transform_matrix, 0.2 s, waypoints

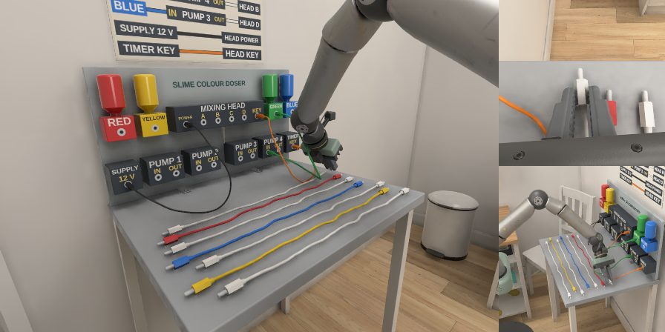R 620 -283 36, 6 -67 -74, -100 -9 0, 13. Camera 127 422 287, 76 -58 -28, -61 -79 -4
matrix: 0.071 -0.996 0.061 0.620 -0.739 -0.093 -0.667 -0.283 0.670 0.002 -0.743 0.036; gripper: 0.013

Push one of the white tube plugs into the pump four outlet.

matrix: 0.175 -0.972 0.155 0.607 -0.722 -0.233 -0.652 -0.277 0.670 0.002 -0.743 0.061; gripper: 0.000
